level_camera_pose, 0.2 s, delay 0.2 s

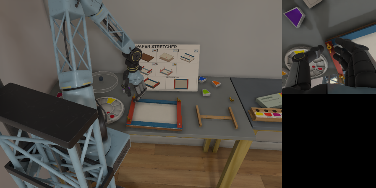R -49 797 997, 0 100 0, 87 0 -50, 32, tips 0 -29 176, 30 27 178, 0 27 178, -30 27 178. Base. Camera 864, 0 62 78, 100 0 0
R488699499500600500587500450032t500500500i500500500m500500500r500500500 B500500500

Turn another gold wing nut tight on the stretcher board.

R488695499500600500587500450042t500495500i500505500m500504500r500505500
